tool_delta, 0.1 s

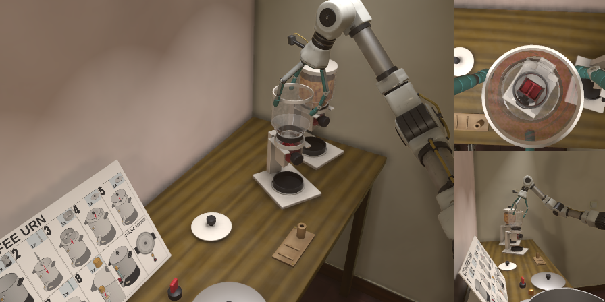R 193 652 1231, -28 94 17, 85 17 50, 119, tips 0 -63 199, 61 35 200, -56 33 200. Base. Camera 986, -1 56 83, 100 1 0

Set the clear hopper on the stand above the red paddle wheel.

R498501508500500500485t501513501i481486501m512493500 B500500500
